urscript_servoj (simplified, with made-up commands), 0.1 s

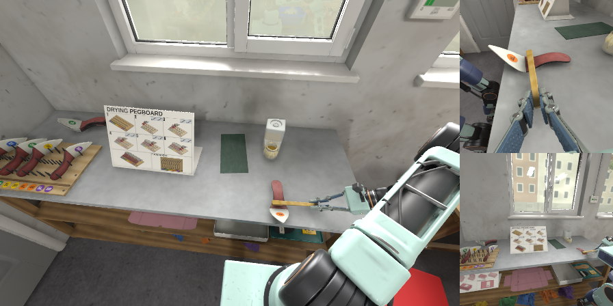R joints 46 69 -6 87 42 76 1, 384 -173 34, 8 82 -57, 98 4 19, 13. Torso joints 409. Base. Head 6 49. Camera -2 143 763, 66 7 -75, 10 -99 0
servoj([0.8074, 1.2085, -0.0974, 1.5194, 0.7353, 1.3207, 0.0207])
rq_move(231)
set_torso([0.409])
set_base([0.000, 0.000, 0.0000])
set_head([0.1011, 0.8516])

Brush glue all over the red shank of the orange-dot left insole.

servoj([0.7923, 1.1932, -0.0851, 1.5725, 0.7486, 1.2822, 0.0102])
rq_move(238)
set_base([0.000, 0.000, -0.0001])
set_head([0.0982, 0.8502])
